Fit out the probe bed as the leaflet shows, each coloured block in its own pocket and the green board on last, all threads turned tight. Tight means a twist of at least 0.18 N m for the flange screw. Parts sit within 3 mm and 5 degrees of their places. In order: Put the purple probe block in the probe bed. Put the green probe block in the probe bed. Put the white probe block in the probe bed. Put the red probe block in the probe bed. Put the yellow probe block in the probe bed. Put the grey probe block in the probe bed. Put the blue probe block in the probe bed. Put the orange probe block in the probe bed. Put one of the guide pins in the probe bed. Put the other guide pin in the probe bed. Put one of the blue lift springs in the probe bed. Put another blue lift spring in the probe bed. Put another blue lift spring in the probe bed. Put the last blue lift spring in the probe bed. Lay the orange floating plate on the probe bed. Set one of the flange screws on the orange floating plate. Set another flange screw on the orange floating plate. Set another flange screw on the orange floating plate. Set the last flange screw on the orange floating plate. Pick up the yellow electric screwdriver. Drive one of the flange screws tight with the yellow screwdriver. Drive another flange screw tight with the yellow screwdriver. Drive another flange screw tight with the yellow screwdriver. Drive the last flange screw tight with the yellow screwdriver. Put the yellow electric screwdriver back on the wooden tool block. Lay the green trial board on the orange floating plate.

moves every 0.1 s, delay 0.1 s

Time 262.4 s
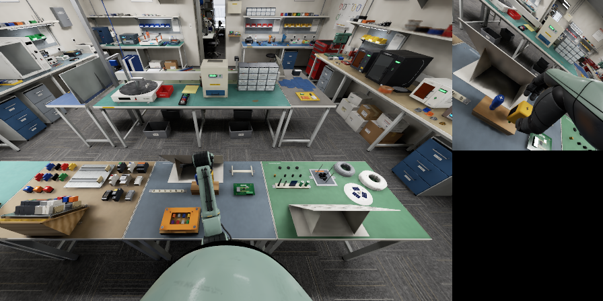C544 R473676389499600499499501600059t520517649i531595650m508594650r487548579e495655284 E500545

R506504504t500501500
R501502501
hold
hold
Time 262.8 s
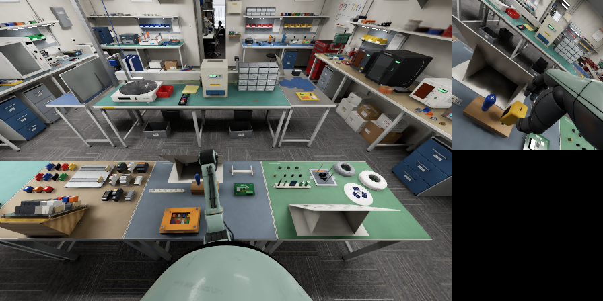C544 R476677391500600500499500600058t520518649i531594650m508594650r487548579e495655284 E500545

hold
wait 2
R500507500500499500500
R499514501500498500500
R499520500500498500500
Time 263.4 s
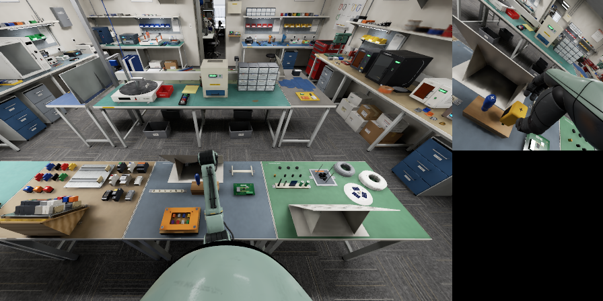C544 R476679391500600500498500600058t520518649i531594650m508594650r487548579e496656283 E500545

R499524500501498500500
R500524500
R500522500
R500517500
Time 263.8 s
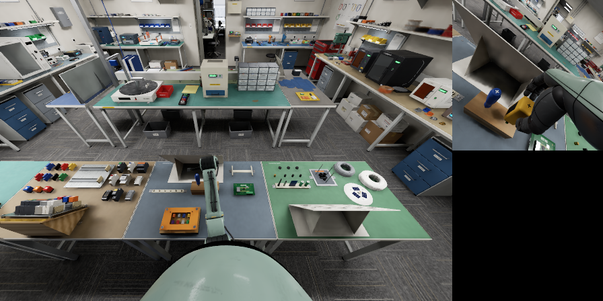C544 R475691392500600500496500600058t520518649i531594650m508594650r487548579e496657280 E500545

R500512500
R500506500
hold
hold
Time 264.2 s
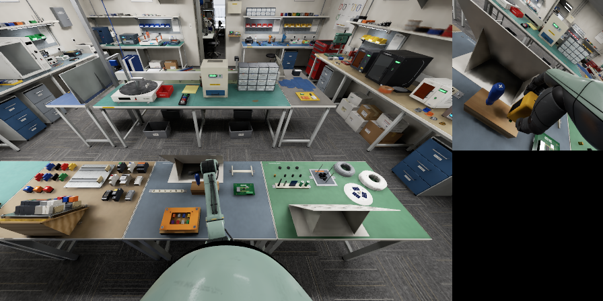C544 R475694392500600501496499600058t520518649i531594650m508594650r487548579e496657279 E500545

Rt500502500i500498500m500498500
Rt500505500i500495500m500495500
Ri500495500
Rt500504500i500495500m501495500
Rt500504500i500494500m501495500
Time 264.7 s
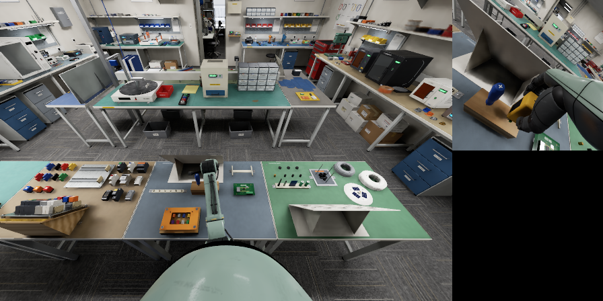C544 R475694392500600501496499600049t520522649i531590650m508590650r487548579e496657279 E500545

Ri500494500m500495500
Rt500504500i500494500m500495500
Rt500504500i500494500m500495500
Rt500499500i500499500m500495500
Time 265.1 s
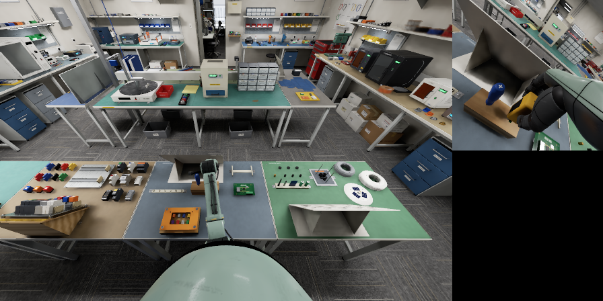C544 R475694392500600501496499600040t520525649i531584650m508584650r487548579e496657279 E500545

Rt500501500i500498500m500499500
Rt500512498i499494498m500496498r500500499
Rt501523495i499489497m499492497r500500496
Rt502529492i498486496m499489495
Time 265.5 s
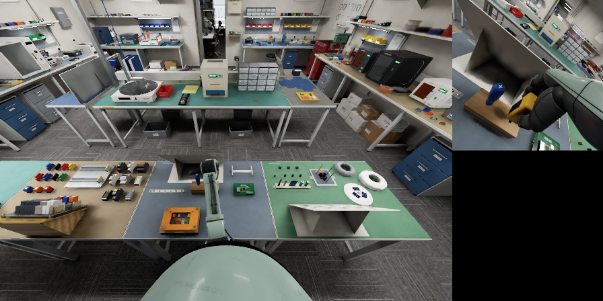C544 R475694392500600501496499600037t519526649i531582650m508582650r487548577e496657279 E500545

Rt503528493m499489496r500500496
Ri498485496m500487496r500500497
Rr500500497
Rr500501497
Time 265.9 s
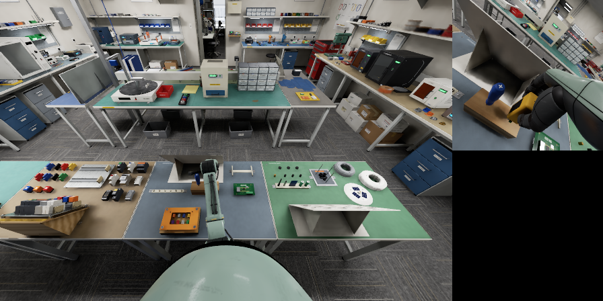C544 R475694392500600501496499600036t519526649i530582650m508581650r487548573e496657279 E500545

R500496500t503528493r500501497
R500491500
R500484500r500501497
R500478500
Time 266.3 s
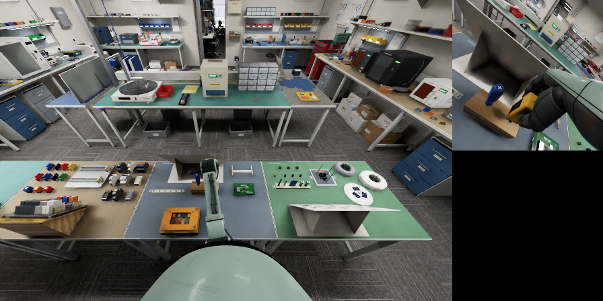C544 R475690391500600501496499600036t519526649i530582650m509581650r487549570e496657279 E500545

R500471500
R500468500r500502498
R500470500
R500475499
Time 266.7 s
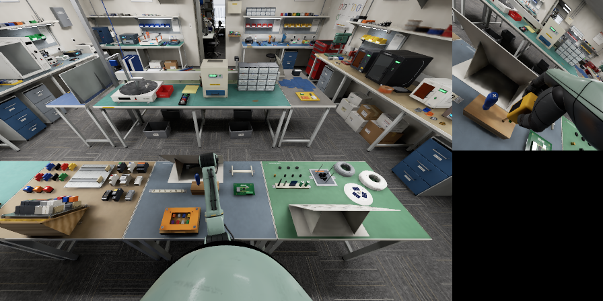C544 R475676391500600501496499600036t519526649i530582650m509581650r487552567e496655283 E500545

R498484491499497499500
R495493481499494499500
R491497469500490500500
R488498458500486501500
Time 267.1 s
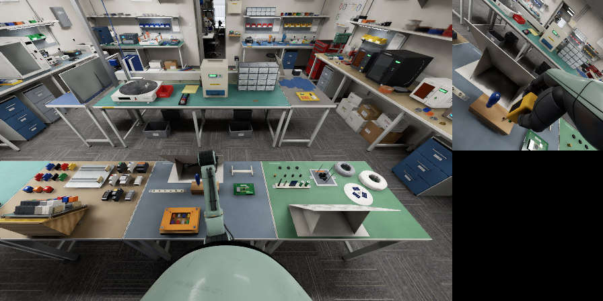C544 R473674383500600501487499599036t519526649i530582650m509581650r487552567e496657279 E500545

R487499452499484500500
R487499451499484500500
R486499452499484500500
R486500452499484500500
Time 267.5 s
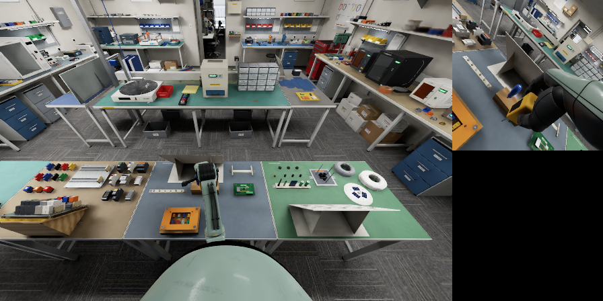C544 R468673362501600501463499593036t519526649i530582650m509581650r487552567e498662264 E500545

R486500451499484500500
R486500451499484500500
R487499451498484500500
R487500453498484500500
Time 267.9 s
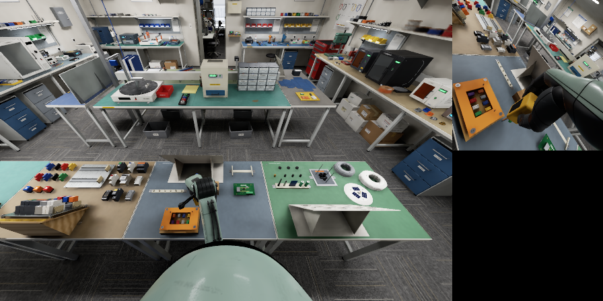C544 R462673340501600501442500581036t519526649i530582650m509581650r487552567e501665250 E500545

R488502459499486501500
R490503466499488501500
R493504477499492500500
R496506487499496500500
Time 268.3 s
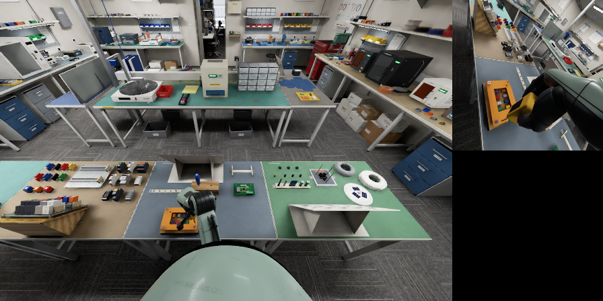C544 R458675325501600501428500570036t519526649i530582650m509581650r487552567e504665239 E500545

R498505494499498500500
R500503498
hold
hold
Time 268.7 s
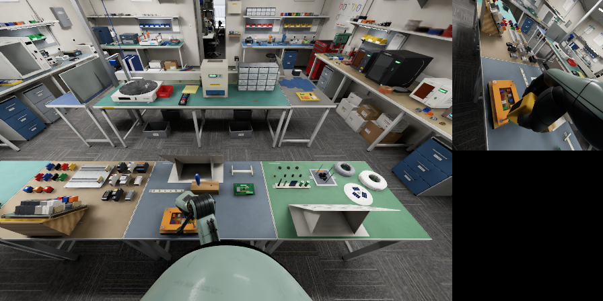C544 R457677324501600500427500568036t519526649i530582650m509581650r487552567e505665237 E500545

hold
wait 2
R498500502
R497501503
R498502502
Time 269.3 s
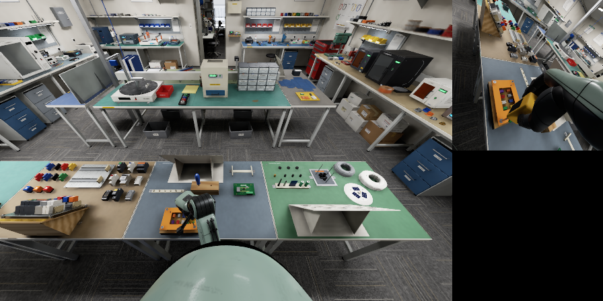C544 R457677324501600500427500568036t519526649i530582650m509581650r487552567e504665238 E500545

hold
R500501499t504528493i499486497m499487495
R500502499
R500502500
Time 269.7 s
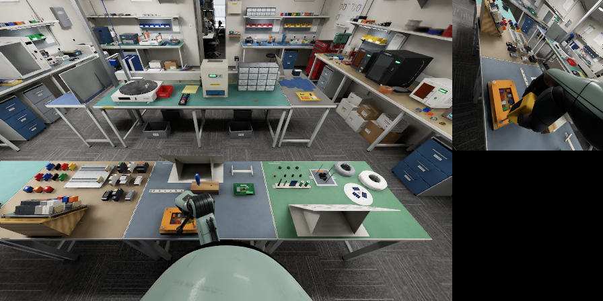C544 R456678324501600500427500568036t520526649i531582650m509581650r487552567e505665237 E500545

R500501500
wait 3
R500502500
R500504500
R501506500
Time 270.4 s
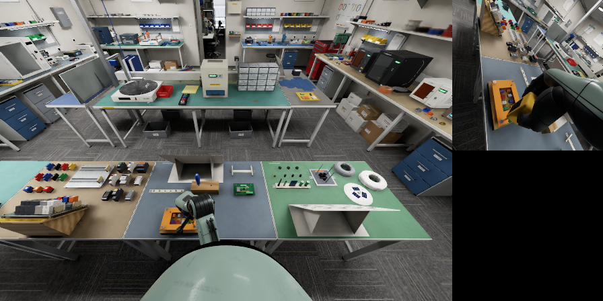C544 R456679325501600501427500568036t520527649i531582650m508581650r487552567e505665237 E500545

R501507500
R500507500
hold
hold
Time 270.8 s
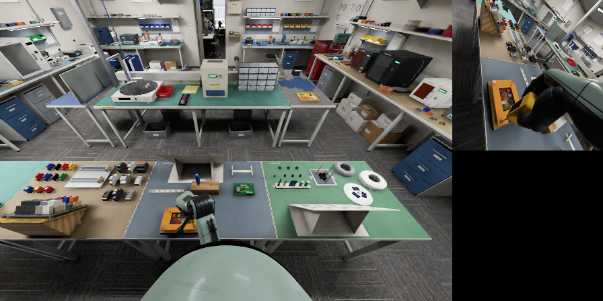C544 R456679325500600501427500568036t520527649i531582650m508581650r487552567e505665237 E500545

R500506500
R500505500
hold
hold
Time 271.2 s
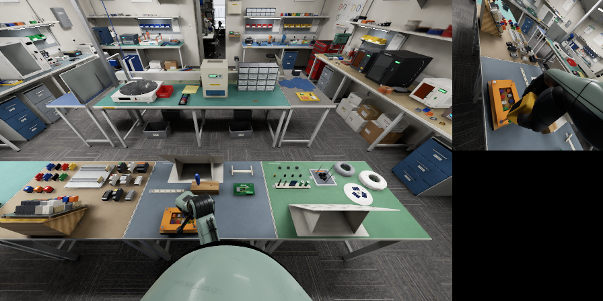C544 R456679325501600500427500568036t520527649i531582650m508581650r487552567e505665237 E500545

hold
hold
hold
hold
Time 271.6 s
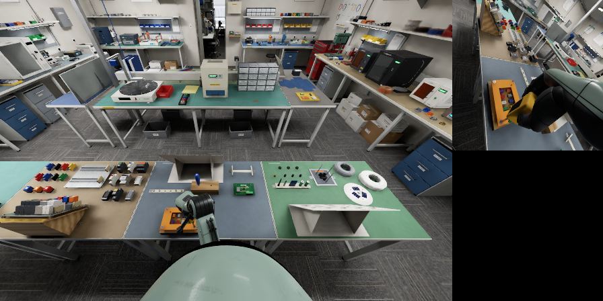C544 R456679325501600500427500568036t520527649i531582650m508581650r487552567e505665237 E500545

hold
hold
R501505499
hold
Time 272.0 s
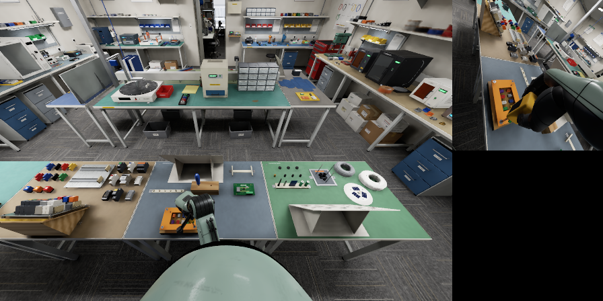C544 R456679325501600500427500568036t520527649i531582650m508581650r487552567e505665237 E500545

hold
R500505500
hold
hold
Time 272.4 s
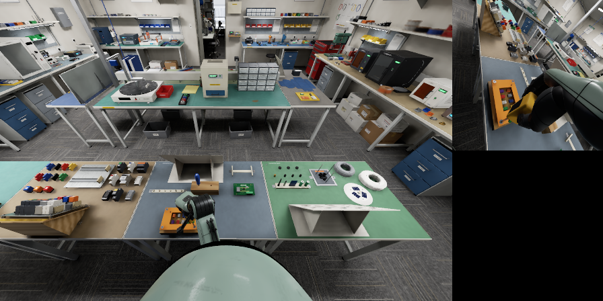C544 R456679325501600501427500568036t520527649i531582650m508581650r487552567e505665237 E500545

hold
hold
hold
R500505500
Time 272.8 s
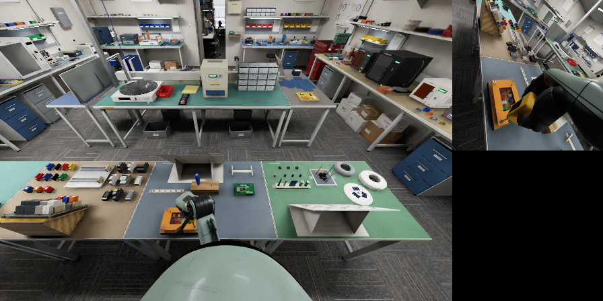C544 R456679325501600501427500568036t520527649i531582650m508581650r487552567e505665237 E500545

hold
hold
hold
hold
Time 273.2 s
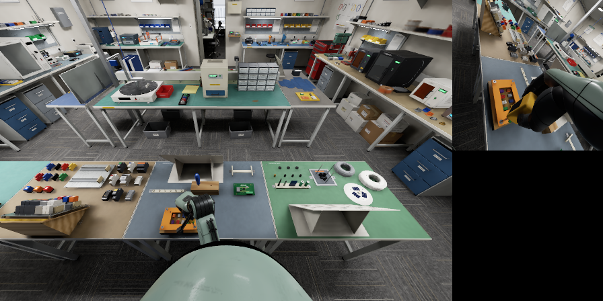C544 R456679325501600501427500568036t520527649i531582650m508581650r487552567e505665237 E500545

R500505500
hold
hold
R501505500
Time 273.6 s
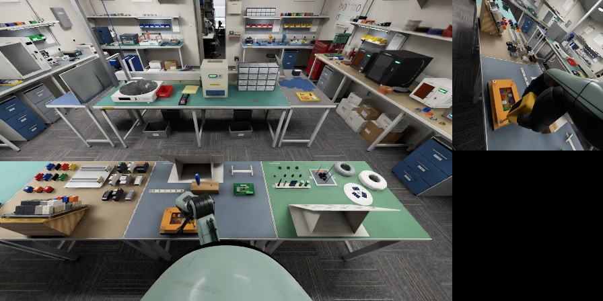C544 R456680325501600500427500568036t520527649i531582650m508581650r487552567e505665237 E500545

hold
hold
R500505499
hold
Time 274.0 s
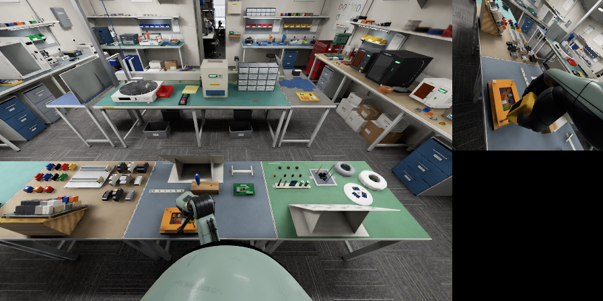C544 R456680325501600500427500568036t520527649i531582650m508581650r487552567e505665237 E500545

R500506500
hold
hold
hold
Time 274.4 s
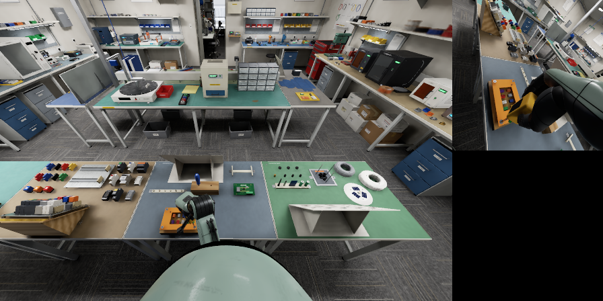C544 R456680325501600501427500568036t518527649i531581650m509582650r487552567e505665237 E500545

hold
Rt512528493i498489497
Rt517528493i498491497m498484494
Rt522529493i498493498
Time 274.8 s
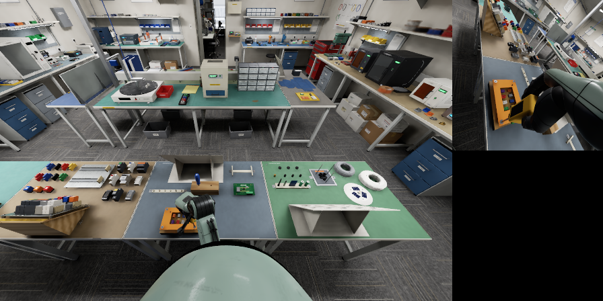C544 R456680325500600501426500567035t508526648i531576649m510583650r487552567e505665237 E500545

hold
Rt524530493
hold
hold
R500502500500496500500
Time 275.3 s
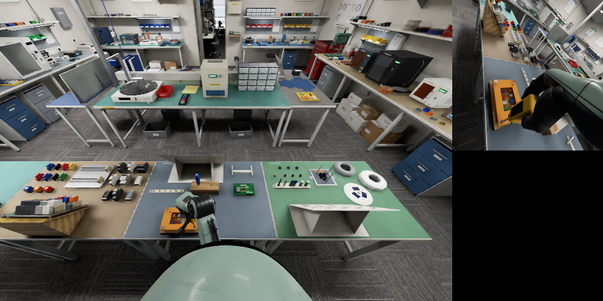C544 R456680325500600501425500566035t509526648i531577649m510583650r487552567e505665237 E500545

R500500500500489500500
R500499500499486500500t523530492i498491497m497484494
R499498499499486500500
R499498498500486500500
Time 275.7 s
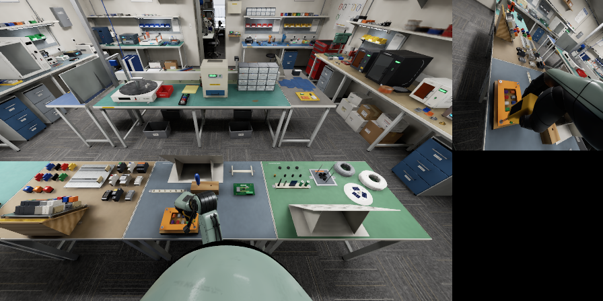C544 R456680324500600500414500550036t517526649i531580650m508583650r487552567e503665242 E500545

R500497498500486500500i498487496m499485495
R500497499500488500500
R499497499500490500500t510529492i498485496m499488496
R500496499500491500500
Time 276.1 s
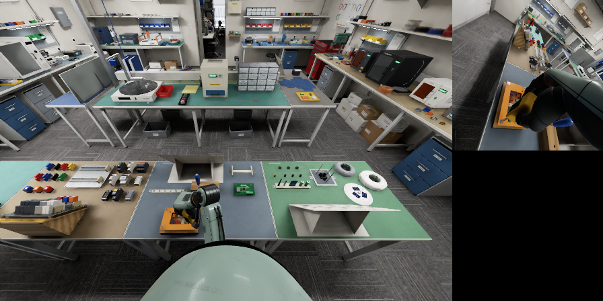C544 R456680324501600501405500530036t526526649i531582650m508580649r487552567e502665247 E500545

R500496499500492501500t505529492
R500495499500493501500t502528492
R500492499500494500500
R500489499t499528492m500492496
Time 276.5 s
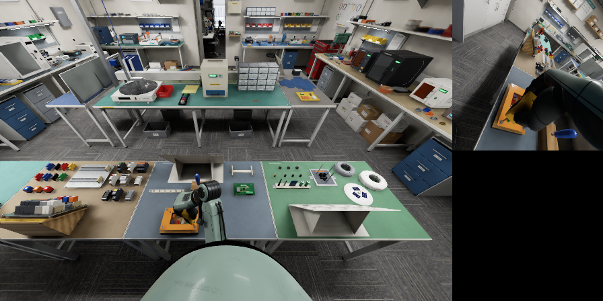C544 R456679324500600501401500517035t529526649i530583651m507579649r487552567e501664251 E500545

R500489500
R500490506499506500500t497528492
R501492512499513500500
R501494515500516500500
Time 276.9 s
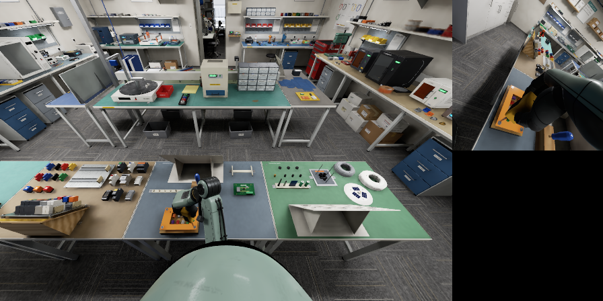C544 R456674326500600500403500525036t526527649i530582651m507580649r487552567e501664253 E500545

R500497517501517500500t499528492m500490496
R500498518501517501500
R501499518500517501500t498527492
R501499519500517500500
